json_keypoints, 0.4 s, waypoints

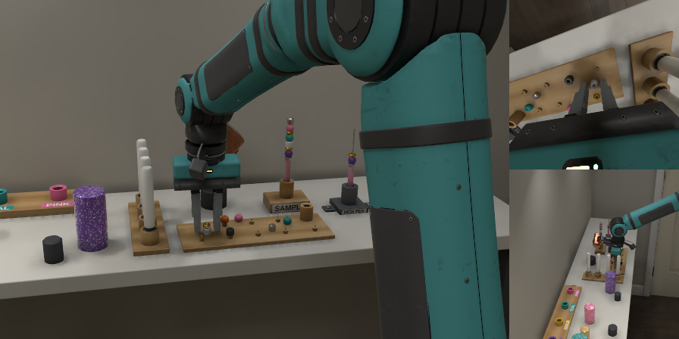R 723 167 788, 0 -1 -100, 1 100 -1, 23. Camera -273 253 1256, 93 -16 -34, -16 -99 2
{"arm": {"points": [723.2, 167.4, 908.0, 722.9, 145.5, 788.1, 723.1, 188.0, 787.9]}}

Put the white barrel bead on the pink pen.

{"arm": {"points": [723.2, 167.4, 902.0, 722.9, 145.5, 782.1, 723.1, 188.0, 781.9]}}
